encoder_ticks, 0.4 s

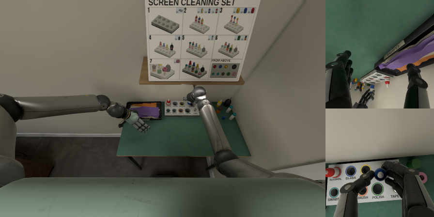R joints 20 6 -10 83 -5 -70 106, 696 -210 107, 52 -3 -85, -2 -100 2, 26, tips 0 -21 145, 23 18 146, 0 23 147, -23 19 146. L joints 76 49 -112 104 -32 -11 -13, 517 150 94, 23 -39 -89, 85 52 -1, 126, tips 0 75 145, 23 -74 147, 0 -74 147, -23 -74 147. Torso joints 868. Base. Head 0 54. Camera 128 1 784, 58 0 -81, 0 -100 0
2276,2113,1933,2988,1987,1248,3258,26,0,-21,145,23,18,146,0,23,147,-23,19,146,2916,2605,772,3227,1678,1922,1900,126,0,75,145,23,-74,147,0,-74,147,-23,-74,147,868,0,0,2048,2049,2666

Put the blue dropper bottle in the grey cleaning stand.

2304,2061,1946,2943,1880,1265,3167,10,0,-16,144,23,17,146,0,16,145,-23,17,146,2916,2605,772,3227,1679,1922,1900,126,0,75,145,23,-74,147,0,-73,147,-23,-74,147,868,0,0,2048,2049,2666
